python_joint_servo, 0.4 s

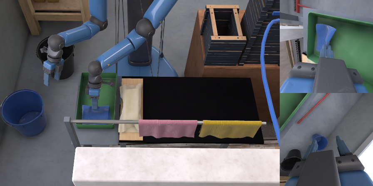R joints 35 -2 120 1 -93 -92, 422 -454 151, 35 -23 -91, 76 -50 42, 64. L joints -52 36 46 -20 -64 -31, 517 -238 54, 44 -7 -90, -90 -2 -44, 3. Torso joints 580. Base. Camera 1361 -18 1542, -53 1 -85, 0 100 1
right.servo_j([0.618, -0.038, 2.088, 0.017, -1.615, -1.603])
right.gripper.move(0.064)
left.servo_j([-0.913, 0.634, 0.801, -0.348, -1.115, -0.546])
left.gripper.move(0.003)
torso.move(0.580)
base.move(0.000, 0.000, 0.000)

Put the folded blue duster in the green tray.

left.servo_j([-0.927, 0.619, 0.804, -0.288, -1.150, -0.552])
left.gripper.move(0.002)
